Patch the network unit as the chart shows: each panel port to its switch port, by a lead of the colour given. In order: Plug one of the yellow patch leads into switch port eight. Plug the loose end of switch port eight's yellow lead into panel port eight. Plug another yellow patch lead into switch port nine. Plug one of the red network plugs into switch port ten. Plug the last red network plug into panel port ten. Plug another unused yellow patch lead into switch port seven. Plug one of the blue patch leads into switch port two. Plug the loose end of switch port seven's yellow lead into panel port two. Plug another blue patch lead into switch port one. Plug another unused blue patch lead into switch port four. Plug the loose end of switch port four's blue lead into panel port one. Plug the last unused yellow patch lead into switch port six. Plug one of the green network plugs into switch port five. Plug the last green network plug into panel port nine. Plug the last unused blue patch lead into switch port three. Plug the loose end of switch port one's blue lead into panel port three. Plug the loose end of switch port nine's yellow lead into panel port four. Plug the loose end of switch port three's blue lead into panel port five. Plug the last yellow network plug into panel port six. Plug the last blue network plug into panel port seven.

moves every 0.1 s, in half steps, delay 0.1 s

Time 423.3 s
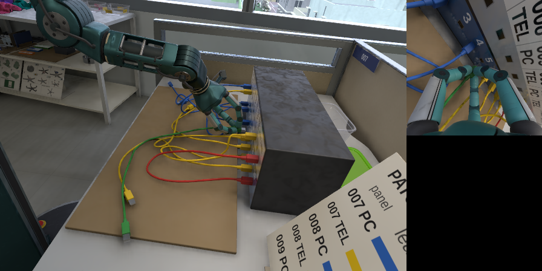C535 R528597403571570492524465410008t500486651i506503651m486508651e427533393

Rm505493497
Rt500505498i496498498m505495497
Rm505495497
Rm505495497
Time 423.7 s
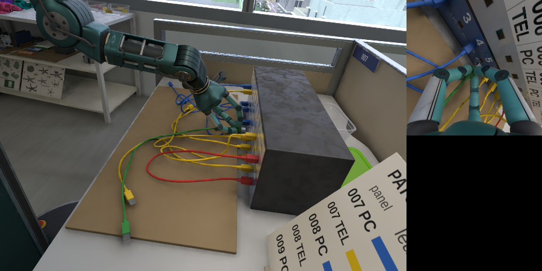C535 R527597403571570492524465410009t500486652i506503650m486508651e427533393

Ri501500500m505494497
Rt499506497i500500499m506493496
Rt499507496i498499499m508492495
Rt500506497i497498498m507493496
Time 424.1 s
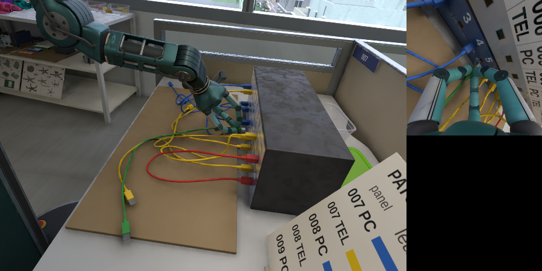C535 R527597403571570492524465410008t500486652i505503649m486508651e427533393

Rt500505498i500500501m505494497
Rt500506497i499500500m507492496
Rt499507496i498499499m508491495
Rm508492495
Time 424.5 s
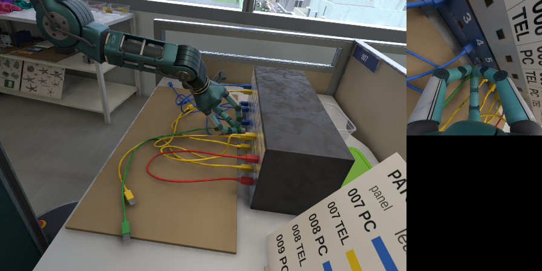C535 R527597403571570492524465410007t500486651i504502649m486508651e427533393

Rm508492495
Rm508492495
Rm508491495
Rm508491495
R503500500500500503500m508491495
R512500501499498507500m508491495
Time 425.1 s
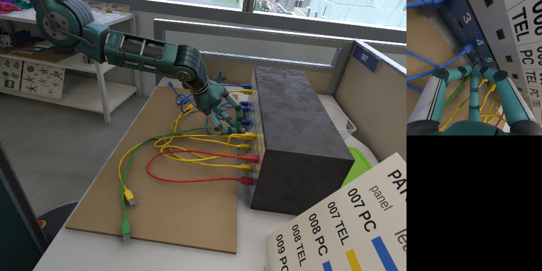C535 R527597403571570492524465410007t500486651i504502649m486508651e427533393

R516500502500498510500m508491495
R514500501m508491495
R511500499m508491495
R510498497m508491495
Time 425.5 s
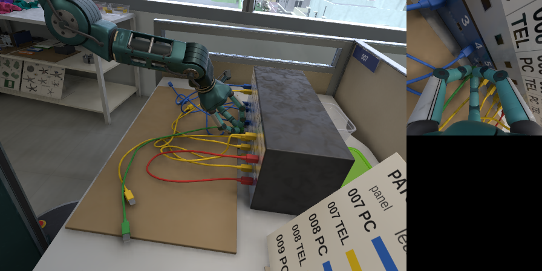C535 R530597403568573492527466410007t500486651i504502649m486508651e432531393

R510498497i499499500m508491495
R511500499t499509496i498498499m509490494
R513500500t499510496i496498498m511489493
R511500499t499511495i495497497m512488492
